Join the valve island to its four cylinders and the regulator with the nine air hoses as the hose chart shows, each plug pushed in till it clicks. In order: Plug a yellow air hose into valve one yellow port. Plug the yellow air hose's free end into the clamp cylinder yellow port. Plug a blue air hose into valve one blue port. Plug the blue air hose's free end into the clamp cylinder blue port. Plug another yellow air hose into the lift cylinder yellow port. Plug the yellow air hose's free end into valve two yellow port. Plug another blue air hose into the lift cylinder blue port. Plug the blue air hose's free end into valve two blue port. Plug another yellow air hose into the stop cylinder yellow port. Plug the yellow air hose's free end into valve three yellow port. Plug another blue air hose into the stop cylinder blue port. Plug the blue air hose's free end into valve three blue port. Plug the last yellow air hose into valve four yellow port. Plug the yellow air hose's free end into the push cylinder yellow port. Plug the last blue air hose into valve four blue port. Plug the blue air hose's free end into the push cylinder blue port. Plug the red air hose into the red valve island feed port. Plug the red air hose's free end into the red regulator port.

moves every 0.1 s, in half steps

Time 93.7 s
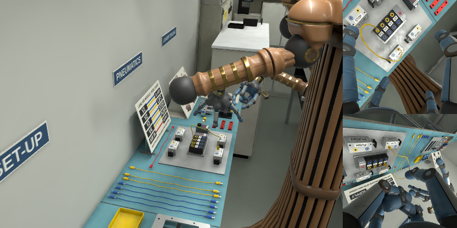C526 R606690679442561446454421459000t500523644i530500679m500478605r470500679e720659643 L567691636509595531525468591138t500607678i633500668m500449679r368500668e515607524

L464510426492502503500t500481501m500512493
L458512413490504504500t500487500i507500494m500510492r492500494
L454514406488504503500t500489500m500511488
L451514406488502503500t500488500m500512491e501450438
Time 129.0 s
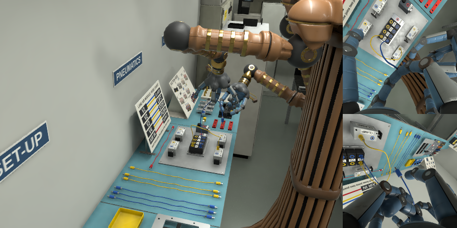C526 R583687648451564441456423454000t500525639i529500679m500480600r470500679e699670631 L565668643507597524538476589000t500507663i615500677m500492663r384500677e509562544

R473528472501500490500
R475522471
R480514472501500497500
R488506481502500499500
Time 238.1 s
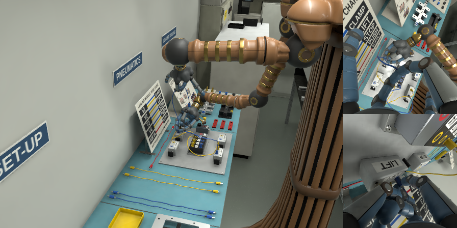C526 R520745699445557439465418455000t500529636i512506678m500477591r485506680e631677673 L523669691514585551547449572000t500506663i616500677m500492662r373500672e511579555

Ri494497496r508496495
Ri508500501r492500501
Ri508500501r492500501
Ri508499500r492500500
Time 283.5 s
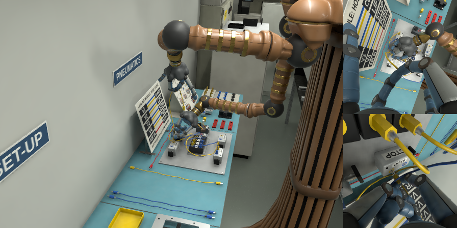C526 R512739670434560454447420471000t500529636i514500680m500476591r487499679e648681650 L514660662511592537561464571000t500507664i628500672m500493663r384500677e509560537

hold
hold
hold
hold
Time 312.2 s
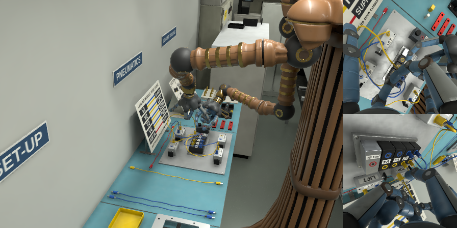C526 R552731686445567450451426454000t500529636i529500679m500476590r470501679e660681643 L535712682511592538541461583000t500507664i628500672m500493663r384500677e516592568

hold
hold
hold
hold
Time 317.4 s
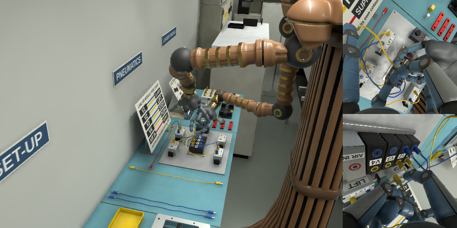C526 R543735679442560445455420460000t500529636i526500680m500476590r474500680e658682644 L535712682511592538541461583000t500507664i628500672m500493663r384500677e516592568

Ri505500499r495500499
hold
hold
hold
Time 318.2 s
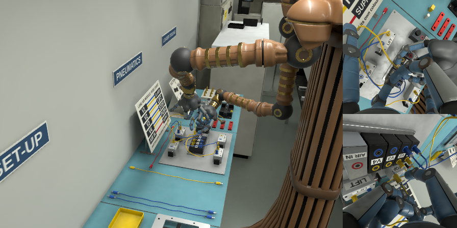C526 R545733681442560445455420460000t500529636i529500679m500476590r470500679e658682644 L535712682511592538541461583000t500507664i628500672m500493663r384500677e516592568

R532472525
R528476523
R516486514
hold
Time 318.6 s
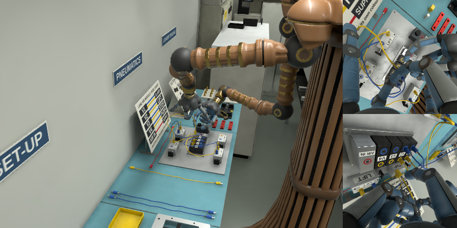C526 R550729685442560445455420460000t500529636i529500679m500476590r470500679e658682644 L535712682511592538541461583000t500507664i628500672m500493663r384500677e516592568

R501498497
hold
hold
hold
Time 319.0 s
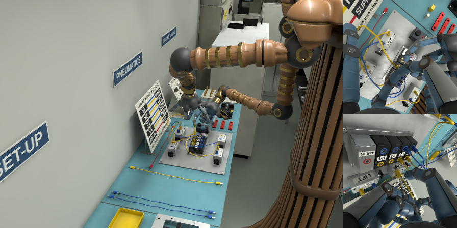C526 R550729685442560445455420460000t500529636i529500679m500476590r470500679e658682644 L535712682511592538541461583000t500507664i628500672m500493663r384500677e516592568

hold
hold
hold
hold
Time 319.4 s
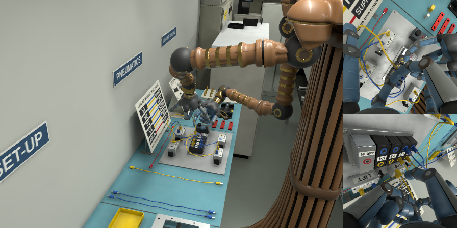C526 R550729685442560445455420460000t500529636i529500679m500476590r470500679e658682644 L535712682511592538541461583000t500507664i628500672m500493663r384500677e516592568

hold
hold
hold
hold
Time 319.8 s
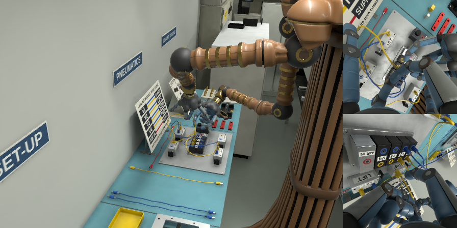C526 R550729685442560445455420460000t500529636i529500679m500476590r470500679e658682644 L535712682511592538541461583000t500507664i628500672m500493663r384500677e516592568

hold
hold
hold
R494508490
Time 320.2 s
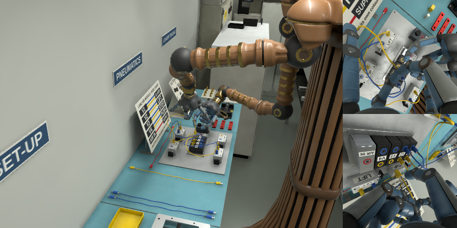C526 R550730685442560445455420460000t500529636i529500679m500476590r470500679e658682644 L535712682511592538541461583000t500507664i628500672m500493663r384500677e516592568

R485518483503500501500
R481518481
R481516481503500501500
R481512481
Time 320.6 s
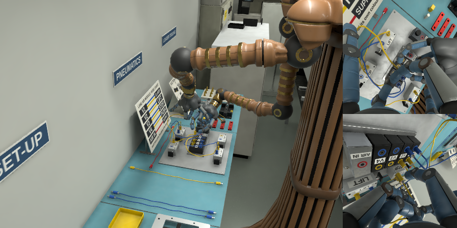C526 R545734681443561445455421459000t500529636i529500679m500476590r470500679e658682644 L535712682511592538541461583000t500507664i628500672m500493663r384500677e516592568

R484508482
R493504488
hold
hold
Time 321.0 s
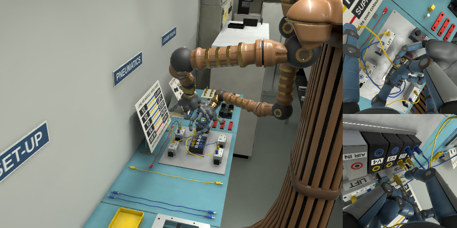C526 R543735679442561446455421459000t500529636i529500679m500476590r470500679e658682644 L535712682511592538541461583000t500507664i628500672m500493663r384500677e516592568

hold
Ri492500500r508500500
R501498497
Ri492500500r508500500
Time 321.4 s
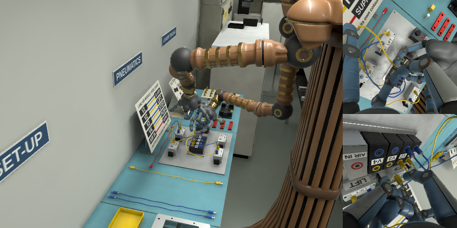C526 R543735679442561446455421459000t500529636i523500679m500476590r476500680e658682644 L535712682511592538541461583000t500507664i628500672m500493663r384500677e516592568

Ri492500500r508500500
Ri492500499r509500499
Ri490500497r511500497
Ri488500496r512500495
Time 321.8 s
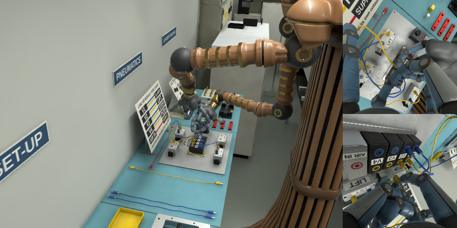C526 R543735679442561446455421459000t500529636i515500679m500476590r485500679e658682644 L535712682511592538541461583000t500507664i628500672m500493663r384500677e516592568

Ri489500496r513500494
Ri488500496r513501494
Ri487500494
Ri486500493
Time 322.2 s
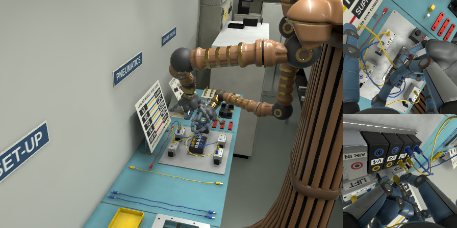C526 R543735679442561446455421459000t500529636i513500680m500476590r486500680e658682644 L535712682511592538541461583000t500507664i628500672m500493663r384500677e516592568

Rr513500493
Ri483500490r515500492
Ri482500489r518500489
hold
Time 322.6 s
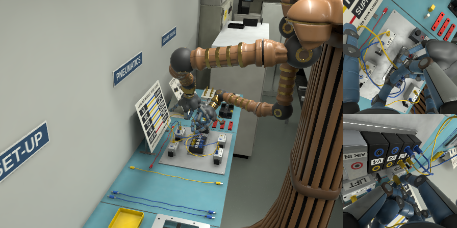C526 R543735679442561446455421459000t500529636i513500679m500476590r486500680e658682644 L535712682511592538541461583000t500507664i628500672m500493663r384500677e516592568

Ri483500490
hold
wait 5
R502500496 L499504494
R504504495499502498500 L495510492
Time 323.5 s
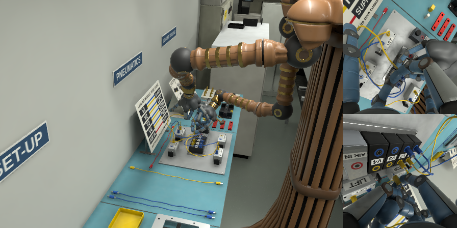C526 R543735679442561446455421459000t500529636i513500679m500476591r486500680e658682644 L534712682511592538541461583000t500507664i628500672m500493663r384500677e516592568

R506508494499504498500 L493514488
R506508494497504499500 L493512488
R506506494497502499500 L494510490
R506504494499502498500 L495508492
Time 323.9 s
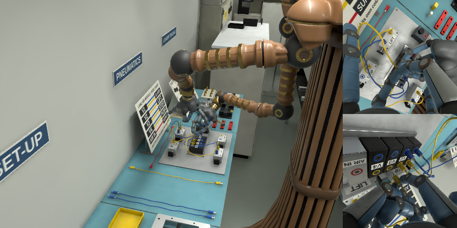C526 R544737679442561446453420461000t500529636i513500679m500476590r486500680e659681643 L533716680511592538541461583000t500507664i628500672m500493663r384500677e516594566

R504500495499502498500 L499506494
hold
hold
hold
R501504497502500499500 L501502497
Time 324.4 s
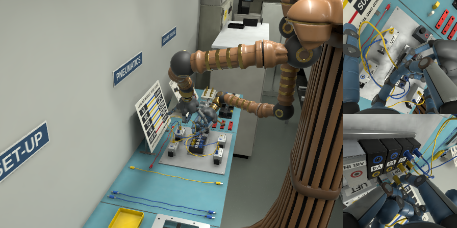C526 R544737678442561446452421462000t500529636i513500679m500476591r486500680e659681643 L532717680511592538541461583000t500507664i628500672m500493663r384500677e517595566

R500508496503500498500 L501506497
R500508496 L502510496
R501508497 L502510496
R502506499 L502506496
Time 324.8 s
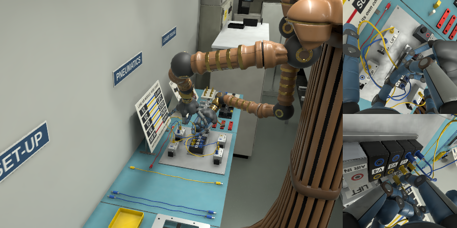C526 R544740678442562447451422461000t500529636i513500679m500476590r486500680e659681643 L532719680511592538541461583000t500507664i628500672m500493663r384500677e517596566

R502504499 L503504498
R502506499 L503506498
R502506499 L501506497
R502508499 L501508497
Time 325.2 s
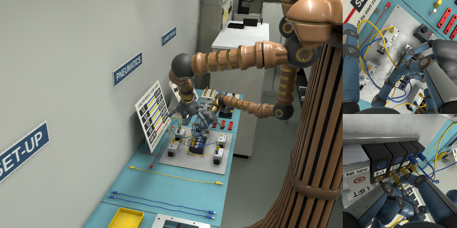C526 R544741678442562447452422461000t500529636i513500679m500476590r486500680e659681643 L532720680511592538541461583000t500507664i628500672m500493663r384500677e517598567

R501510497 L502510496
R502512496 L502510496
R503514498 L501508497
R503516498
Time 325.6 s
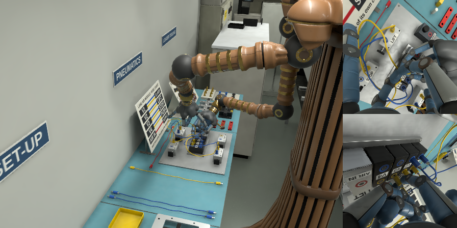C526 R544743678442562447452421461000t500529636i513503679m500476590r486503679e659681644 L532723680511592538541461583000t500507664i628500672m500493663r384500677e518599567

R503518498 L503500498
R503516498501500497500
R501514497
R501510497
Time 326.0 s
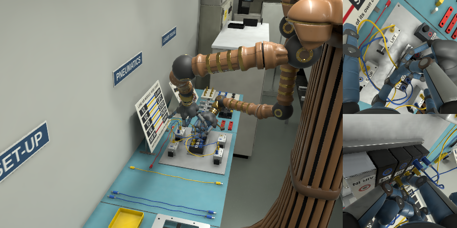C526 R545745679443562447451422461000t500529636i513506679m500476590r487505679e658682644 L532723680511592538541461583000t500507664i628500672m500493663r384500677e518599567

hold
hold
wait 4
L499498498
hold
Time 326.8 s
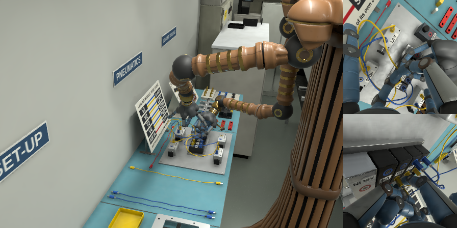C526 R545745679443562446451422461000t500529636i513506679m500476590r487506679e658682644 L532723680511592538541461583000t500507664i628500672m500493663r384500677e518599567

hold
hold
Ri505499500r494500500
Ri508500501r492500501
Ri508500501r492500501
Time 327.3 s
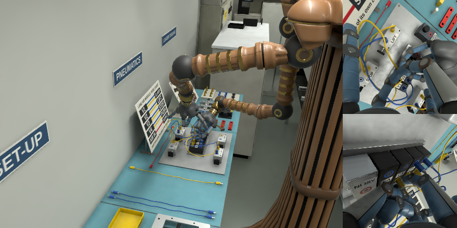C526 R545747679443562447451422461000t500529636i518506680m500476590r481506679e658682644 L532723680511592538541461583000t500507664i628500672m500493663r384500677e518600567

Ri508499500r492499500
Ri508497500r492497500
Ri508496500r492496500
Ri506496499r494496500
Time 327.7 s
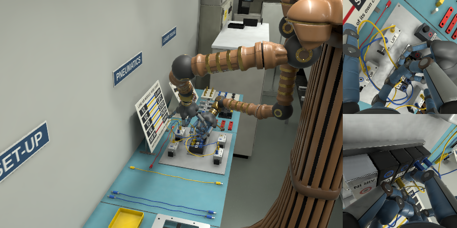C526 R545747679443562447451422461000t500529636i527502679m500476590r472502679e658682644 L532723680511592538541461583000t500507664i628500672m500493663r384500677e518599567

hold
Ri502499500
Rr500499500
hold
Ri500499500
R503496498 L504500495500498500500
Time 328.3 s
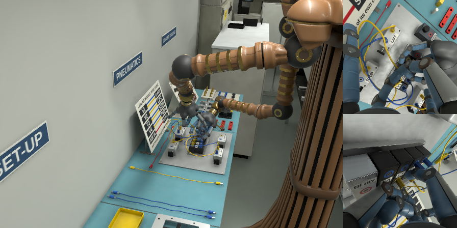C526 R545747679443562447451422461000t500529636i530500679m500476590r470500679e658682644 L532723680511592538541461583000t500507664i628500672m500493663r384500677e518599567

R510488505 L512504485498492497500
R518480514 L524506474499484494500
R527470521 L532510461497476492500
R531466523 L536514456497472488500
